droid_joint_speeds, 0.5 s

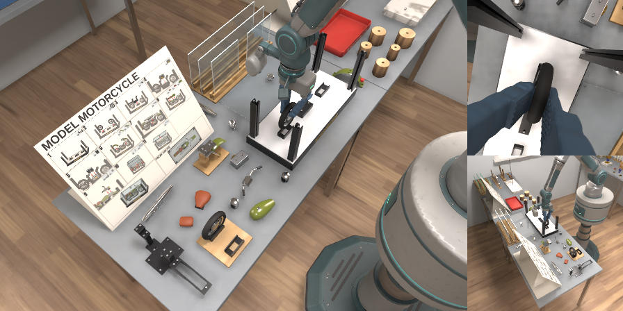R joints 3 42 114 0 24 85, 520 -28 895, 0 0 -100, 100 2 0, 15. Torso joints 267. Base. Camera 192 595 1706, 36 -42 -83, -78 -62 -2

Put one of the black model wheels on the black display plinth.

[0.00, 0.02, -0.01, 0.00, -0.02, 0.01, 0.91, 0.000, 0.000, 0.000, 0.000]
